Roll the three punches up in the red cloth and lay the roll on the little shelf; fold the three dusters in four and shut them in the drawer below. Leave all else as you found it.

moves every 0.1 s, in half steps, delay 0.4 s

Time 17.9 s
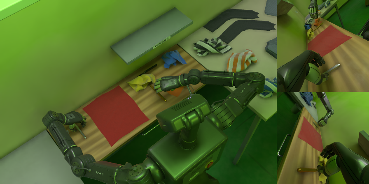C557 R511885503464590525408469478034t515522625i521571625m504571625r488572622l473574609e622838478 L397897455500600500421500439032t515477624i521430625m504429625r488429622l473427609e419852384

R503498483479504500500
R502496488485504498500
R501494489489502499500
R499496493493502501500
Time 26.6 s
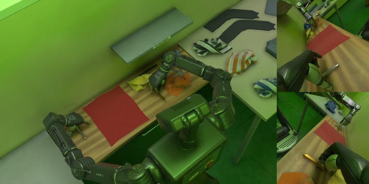C557 R506897514500600500421500438000t515542624i521552626m504549625r487551622l472553609e586850492 L398898453500600500421500439070t515511623i516396624m506457575r490460567l479461561e419854382

Rt500460500i496539498m502496458r503488455l509482466
Rt501468497i495532495m501504469r501498459l503491460
Rt502480496i496518495r500505478l499502470
Rm500503495r499503493l498504486
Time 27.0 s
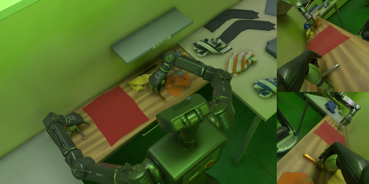C557 R506897514500600500421500438008t515531626i521566629m505542614r489545615l474550607e586850492 L398898453500600500421500439071t515512623i516396624m506456574r490460566l478461560e419854382

hold
Rt500505501i500497501r500502497l500500497 Lt500493501i499503501
Rt500515501i500488501 Lt500484501i499512501
Rt500515499 L501498498t500484499i500512501
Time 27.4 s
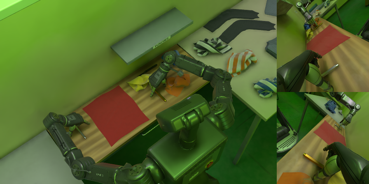C557 R506897514500600500421500438067t515491624i516602625m506543576r491538569l479538563e586850492 L398898453500600500421500439071t515512623i516396624m506456574r490460566l478461560e419854382

Rt499511495i499491496 Lt500488493i500511496
Rt499509490i499491489 Lt500488486i500510488
Rt500511484i500489482 Lt501490485i501512483
Rt501511487i501490486 Lt501488489i501510487
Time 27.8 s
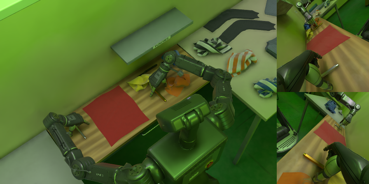C557 R506897514500600500421500438055t516499625i516594626m506544574r490540566l479539560e586850492 L398898453500600500421500439055t515501624i515405626m506456574r490460566l478461560e419854382

Rt502512492i502490493 Lt501488495i501510494
Rt501510498i501490499 Li501510498
Rt500505499i500499499 Lt501498499i501506499
Rt499498500i500499500 Lt500501500i500504500
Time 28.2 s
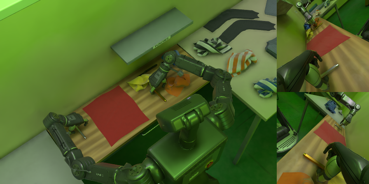C557 R506897514500600500421500438032t516514611i515579611m506544574r490540566l479539559e586850492 L398898454500600500421500439031t516485610i516421611m506456574r490460566l478461560e419854382

Rt500499500i500498500 Lt500501500i500502500
Lt500498500
Rt500502500i500499500 Lt500500499
Rt501508497i501493497m500500498r500500498l500500499 Lt500497499i500504499m500500499r500500499l501500499
